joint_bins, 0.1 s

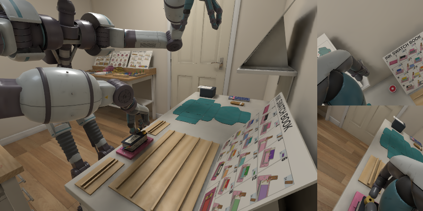R joints 93 45 -97 121 76 -43 -15, 494 9 50, 0 0 -100, 1 100 0, 2, tips 25 42 133, 27 72 135, 9 56 87. L joints 103 53 -46 118 68 -105 51, 660 240 495, 0 0 -100, -100 0 0, 119, tips 22 14 152, 30 -130 154, 6 -130 154. Torso joints 483. Base. Camera 906 -455 412, -51 78 -36, 84 54 -2

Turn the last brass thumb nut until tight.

128 128 128 128 128 128 128 17 128 127 128 128 129 128 128 128 128 128 128 128 128 128 128 128 255 128 128 128 128 128 128 128 128 128 128 128 128 128
